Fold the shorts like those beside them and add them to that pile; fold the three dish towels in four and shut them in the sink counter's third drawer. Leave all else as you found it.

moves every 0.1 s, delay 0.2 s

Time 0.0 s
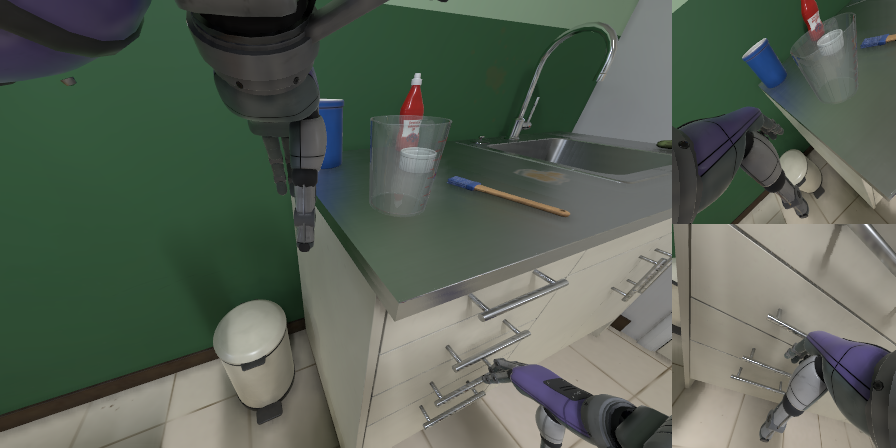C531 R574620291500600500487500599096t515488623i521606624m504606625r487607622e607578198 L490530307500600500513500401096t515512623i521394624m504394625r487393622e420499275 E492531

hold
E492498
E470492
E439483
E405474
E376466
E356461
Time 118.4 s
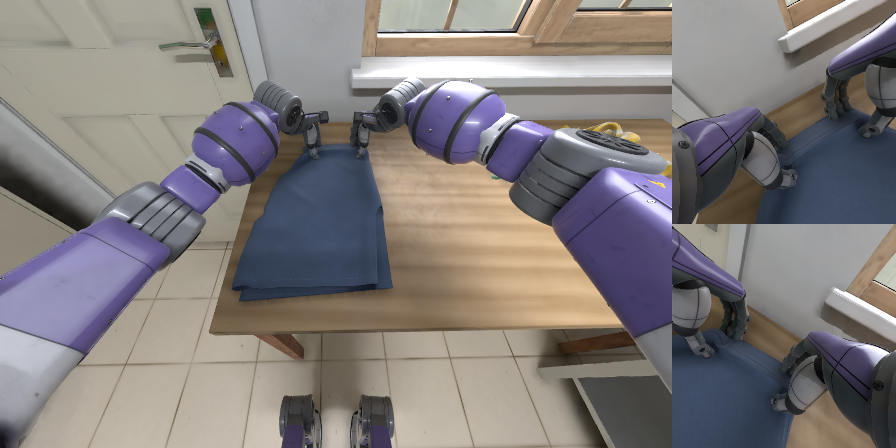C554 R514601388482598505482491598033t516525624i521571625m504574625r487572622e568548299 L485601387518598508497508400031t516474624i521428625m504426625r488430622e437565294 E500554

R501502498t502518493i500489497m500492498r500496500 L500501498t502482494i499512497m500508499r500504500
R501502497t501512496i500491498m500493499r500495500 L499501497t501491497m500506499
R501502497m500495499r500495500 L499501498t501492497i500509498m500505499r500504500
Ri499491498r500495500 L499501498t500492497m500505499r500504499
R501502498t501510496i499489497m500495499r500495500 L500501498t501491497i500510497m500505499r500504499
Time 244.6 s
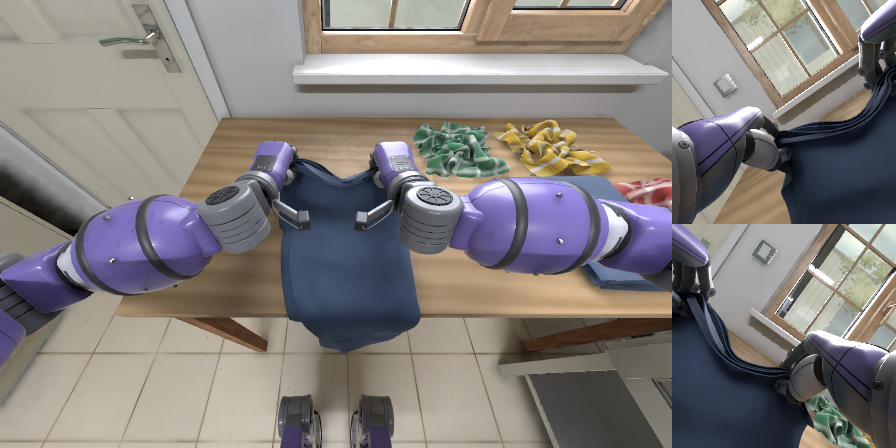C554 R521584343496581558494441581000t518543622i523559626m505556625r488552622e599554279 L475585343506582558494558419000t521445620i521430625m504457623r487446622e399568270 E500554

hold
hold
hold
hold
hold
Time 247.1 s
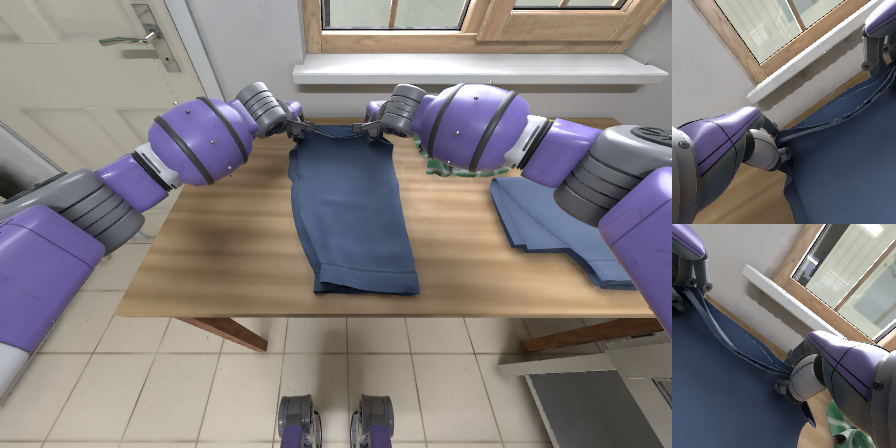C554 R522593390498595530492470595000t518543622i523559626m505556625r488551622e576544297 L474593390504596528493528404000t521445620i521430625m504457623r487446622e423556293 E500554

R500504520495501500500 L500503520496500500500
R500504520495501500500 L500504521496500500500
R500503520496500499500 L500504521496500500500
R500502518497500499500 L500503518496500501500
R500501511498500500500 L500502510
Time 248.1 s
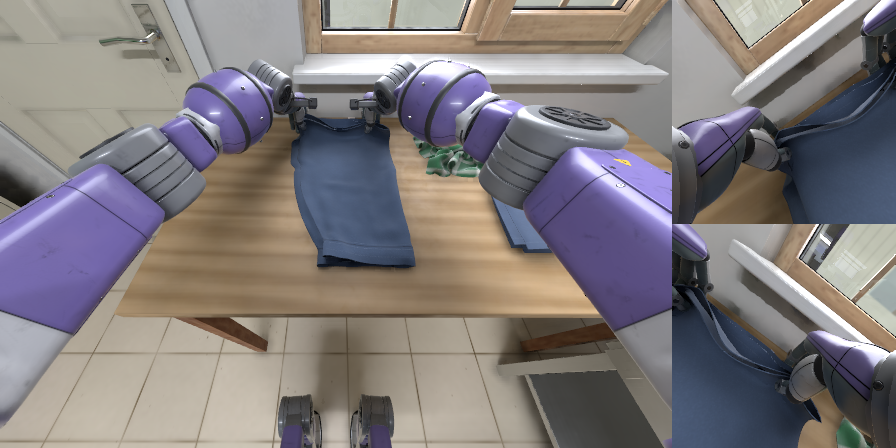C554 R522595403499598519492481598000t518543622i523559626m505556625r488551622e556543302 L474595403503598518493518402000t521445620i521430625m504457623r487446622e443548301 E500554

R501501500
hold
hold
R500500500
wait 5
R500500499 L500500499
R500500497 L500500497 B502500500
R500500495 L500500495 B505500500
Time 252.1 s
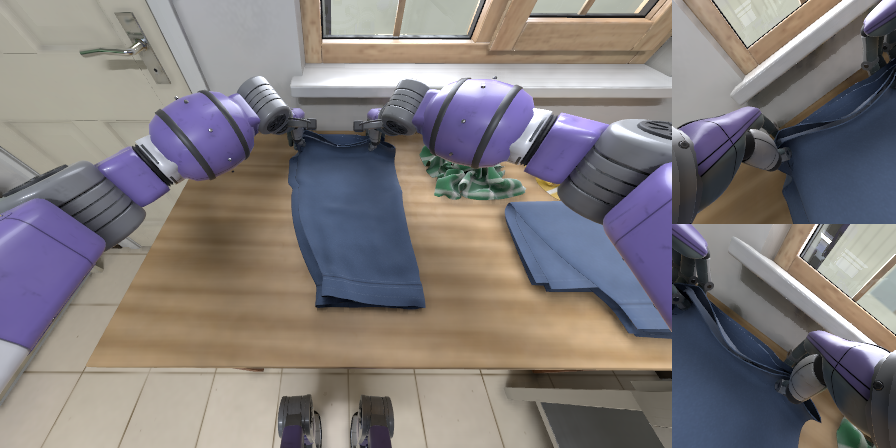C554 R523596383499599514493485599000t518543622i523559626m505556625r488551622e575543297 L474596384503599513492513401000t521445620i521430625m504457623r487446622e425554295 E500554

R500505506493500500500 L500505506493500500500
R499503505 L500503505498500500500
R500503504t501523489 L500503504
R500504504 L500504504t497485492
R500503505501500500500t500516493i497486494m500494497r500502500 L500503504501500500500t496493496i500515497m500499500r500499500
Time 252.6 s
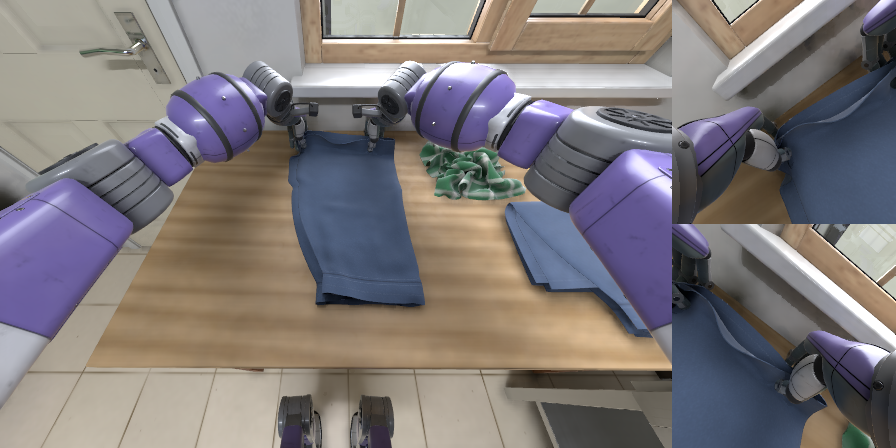C554 R523599386499600501492499600000t518543622i523559626m505556625r488551622e568542300 L474599387502600500492500400000t521445620i521430625m504457623r487446622e432551298 E500554

R500501505502501500500t498502499i498494498m500500499r500506500 L500501504502500500500t495508502i500513499m500491502r500497500
R500500504503501500500t497490502i499502499m499505500r500507499 L500500504503500500500t494521504i500509500m500486502r500492500
R500500503503500500500i500500499m500503500r500507500 L500500504t493519504i500511499r500496500
R501500503503500500500t498485502i500507500m500508500r500509500 L500500503502500500500t492523503i500504499m500484502r500493500
R500500503503500500500t499493501i500503501m500503501r500505501 L501500503503500499500t495514502i500502500m500490502r500498500
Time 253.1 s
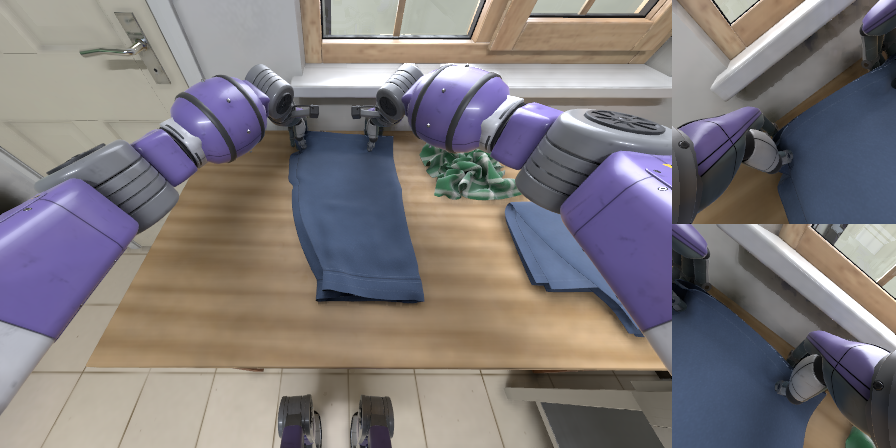C554 R523600389499600504493496600006t516538623i521559625m504559625r488557621e567543300 L474600389502600503492503400000t520456622i521437626m504448624r487441622e433552298 E500554

R500500504t500493500i500507500m500507500r500508500 L500501503503500500500t497516500i500494500m500491501r500493500
R500500504502500500500t500499500i500502500m500502500r500503500 L500500504502500500500t498509500i500496500m500498500r500497500
R500500503503500500500t500494500i500507500m500507500r500507500 L500500504502500500500t499512499i500491500m500494500r500493500
R500500504503500500500t500494500i500506500m500506500r500506500 L500500504503500500500t500510499i500492500m500493500r500493500
R500500507 L499500506t501508499m500494500
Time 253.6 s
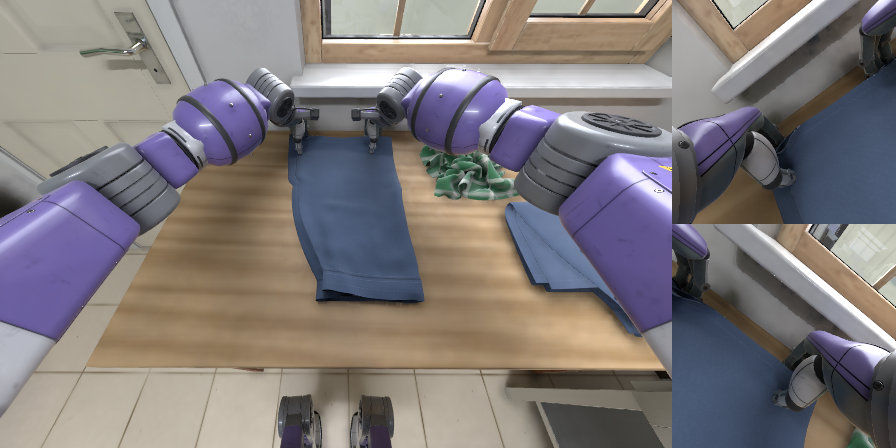C554 R523600391499600509493491599024t515527624i521566625m504566625r488567621e567544300 L475600391502600507492507401029t513479624i521436625m504435625r487434622e434552298 E500554

R500500510501500500500 L499500510502500500500t502504500i500497500
R500500511502500500500 L500500512t502500500i500501500m500501500r500501500
R500500511 L501500512501500499500t502489500i500504499m500503499r500507500
R500500512502500500500 L501500512502500499500t502479498i500509499m500505499
R500501513 L500500512502500500500t502473495i499512497m500507498
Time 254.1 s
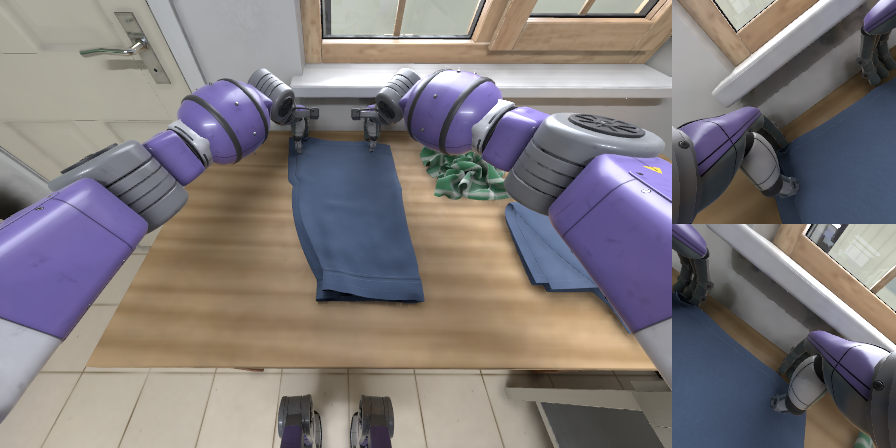C554 R523600395499599512493488599036t514521624i521572625m504572625r488573621e562544301 L474600396502599510492511401043t514487624i521429625m504429625r487429622e438551299 E500554

R500501512502500500500 L500500512t500501501i500495501m500497501r500494500
R500500512 L500499512502500500500
R500500512502500501500 L500500512t499513503
R499499511 L500499511502500500500m500498500
R500494508501500500500 L501494508
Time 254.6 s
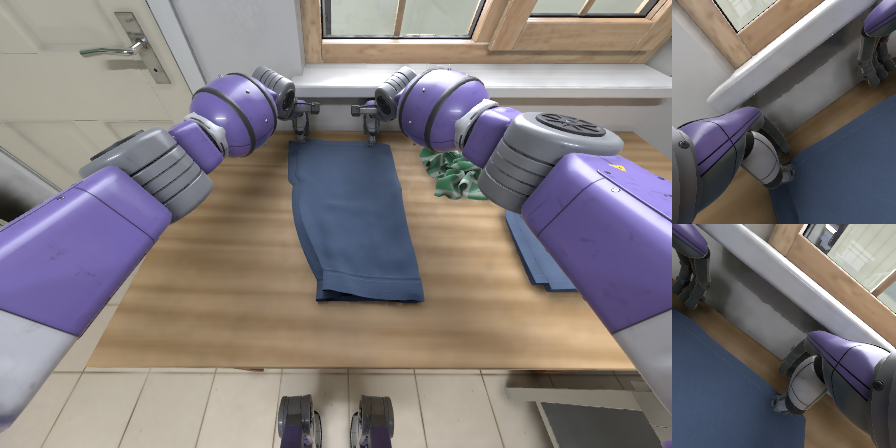C554 R523600402499599515493485599036t514521624i521572625m504572625r488573621e553545302 L474600403503599513492514401033t515477624i521429625m504429626r487428622e448548301 E500554

R500488506 L500488506
R500481506 L500481506
R500474506t501498500i500503500m500503500r500503500 L500474506t500502500i500497500m500498500r500498500
R500465503t501497500 L501465502t500503500m500497500r500497500
R500456498 L500456497r500498500
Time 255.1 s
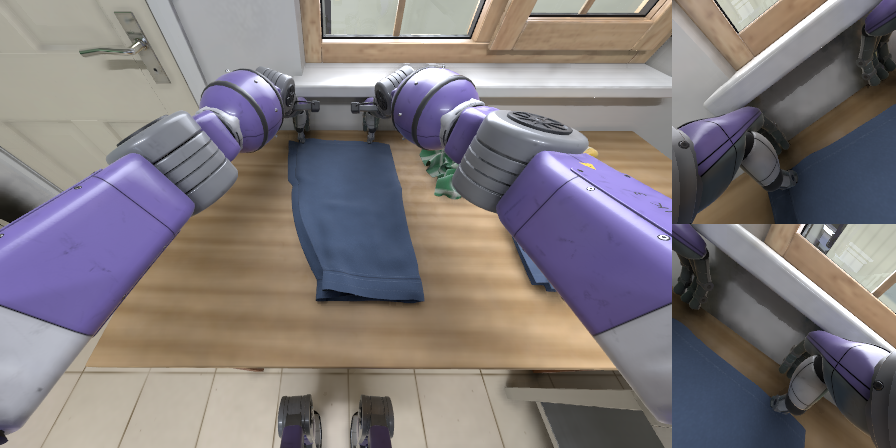C554 R523600404499599516493484598036t515521624i521572625m504572625r488573621e549545302 L474600405503599515493515401035t515479624i521428625m504428625r487427622e455545302 E500554

R500499499500500500500t501500500i500499500m500499500r500499500 L500499499500500500500t500505500i500497500m500496500r500496500 B500500500
Rm500498500r500498500 Lt500506500i500497500
Rt501502500
Lt501505501
Rt500501500
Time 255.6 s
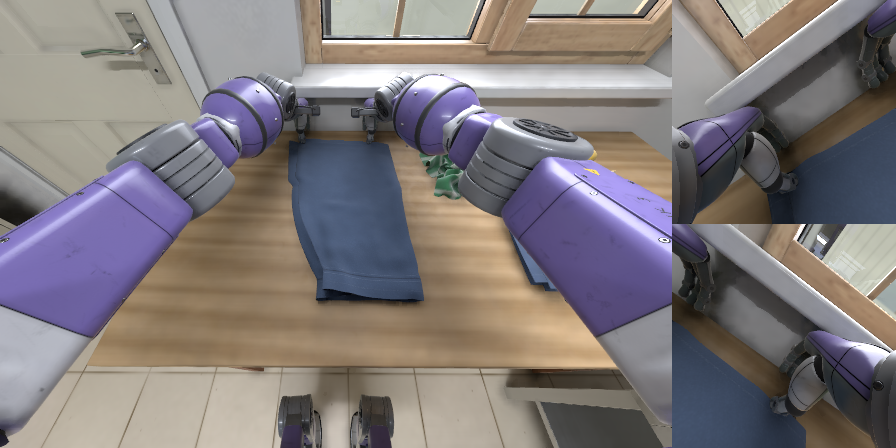C554 R523600405498598519494481598038t516520624i521573625m504573625r488574622e549546302 L475600406504598518494518402047t515484624i521423625m504423625r487422622e454547302 E500554

Lt501501500
hold
R499497499t499494500i500505500m500505500r500505500 L500497499t500505500i500497500m500497500r500497500
R500494498t499490500i500507500m500507500r500507500 L500494498t500506500
R500490497t499490500 L500491498
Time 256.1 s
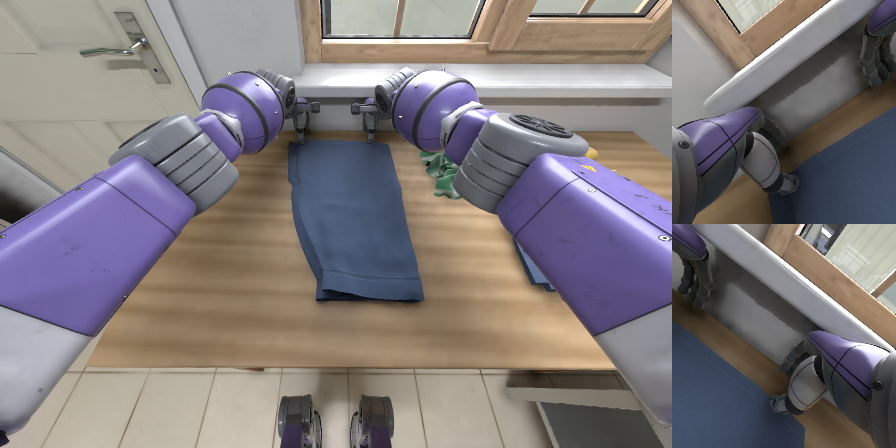C554 R523600404498599517493483598037t516521624i521573625m504573625r488574622e549545302 L474600405503599516494516401047t515485624i521423625m504422625r487422622e453546301 E500554

R500487497t500492500 L500487497
R500485493t500493500i500503500m500503500r500503500 L501484493t500506500i500496500m500496500r500496500
R501483483t500493500i500504500m500504500r500504500 L503483482t500506500
R501482473t500497500i500503500m500503500r500503500e545493494 L505482472
R502486466t500498500i500505500m500506500r500506500 L505484466i500496500m500496500r500496500e458508490
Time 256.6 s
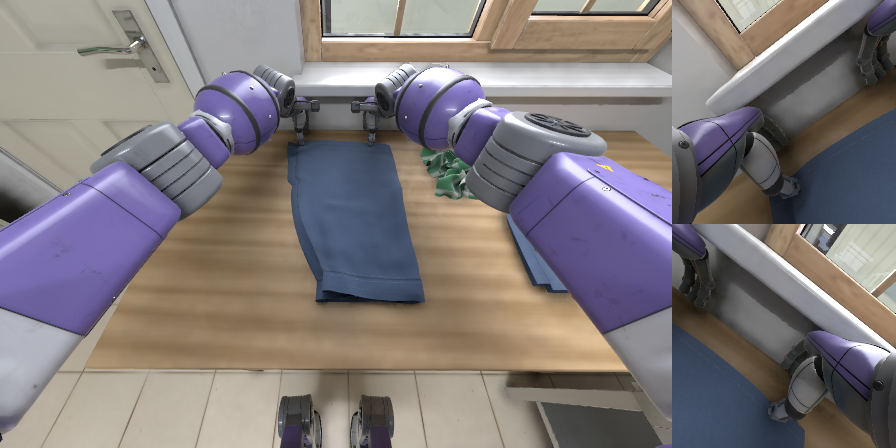C555 R523599401498599515494485599057t515509624i521581625m504581625r488581622e559544300 L475599402503599514494514401058t515491624i521418625m504418625r487417622e442550299 E500554

R503499465t501500500m500504500r500504500 L504498465t500500501
R503502467t500496500i500507500m500507500r500507500 L504502466t500503500i500494500m500494500r500494500
R503500465t500499500i500502500m500502500r500502500 L504500464t500501500i500497500m500497500r500497500
R504496465496500501500t500494500i500506500m500506500r500506500 L505496465496500500500t500505500i500494500m500494500r500494500
R505494466493500502500t500498500i500502500m500502500r500502500 L506494466493501499500t500503500i500497500m500497500r500497500
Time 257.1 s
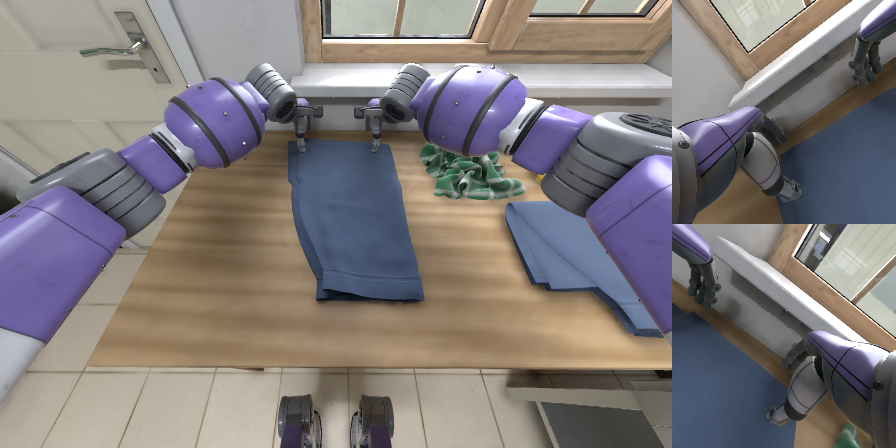C554 R524592386498598518493482598069t515505624i521589625m504589625r488589622e578543296 L478593386504598518493518402069t515495625i521411626m504411625r487411622e424554294 E500555

R505493469492500502500t500493500i500507500m500507500r500507500 L507494469492501499500t500506500i500494500m500494500r500494500
R504493469492499502500t500498500i500502500m500502500r500502500e518491491 L506494469492500499500t500503500i500497500m500497500r500497500e490495498
R504492468492499502500t500493500i500507500m500507500r500507500e518490491 L507492468492501499500t500507500i500494500m500493500r501494499
R505493468492500502500 L506492468492501499500m500495500
R504497469494500501500 L506498469494500499500t500503500
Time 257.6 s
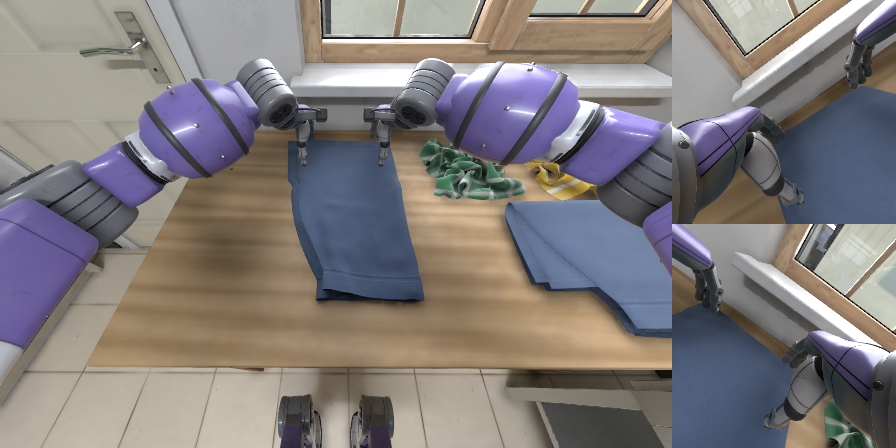C554 R526587369494599509493491599081t515499624i521595625m504595625r487595622e589539290 L481588369506599509493509401082t515502624i521405626m504405625r487404622e418553292 E500554

R504503469 L504503470
R503506470 L504505470
R502504472 L504504473
R501503482 L503503483
hold
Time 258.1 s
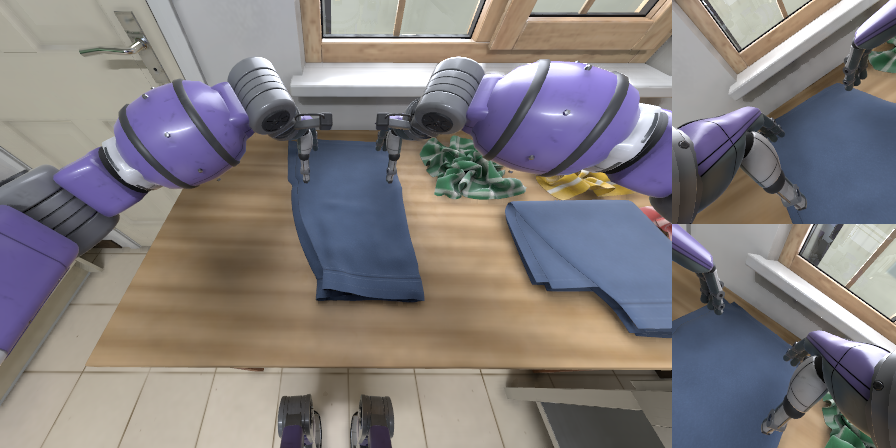C554 R527587353493600503493496600091t515494624i521600625m504599625r487600622e597539285 L484587353507600503492504400090t515506625i521401626m504400625r488400621e414555289 E500554

hold
hold
R500505500 L500505500
R500511500499501501500e500500500 L500511500499500499500
R500514500e499503500 L500514500
